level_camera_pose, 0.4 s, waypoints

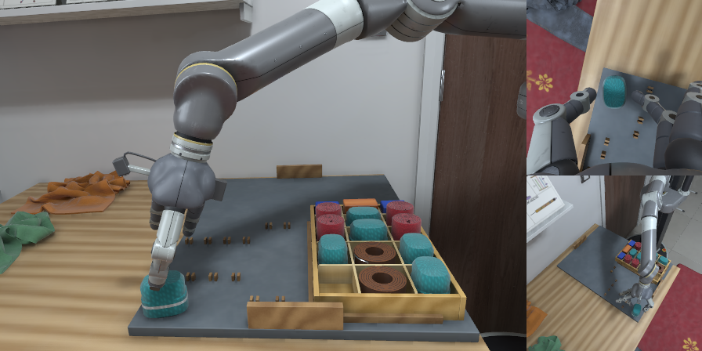R -178 318 557, -34 94 -10, -11 7 99, 61, tips 0 -43 176, 30 122 159, 0 41 178, -30 123 158. Camera 423, -2 31 95, 100 6 0
R455579389466594490489507599061t500500500i500500500m500500500r500500500

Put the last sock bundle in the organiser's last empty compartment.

R455585389468594487482507598061t500499500i500504496r500502499
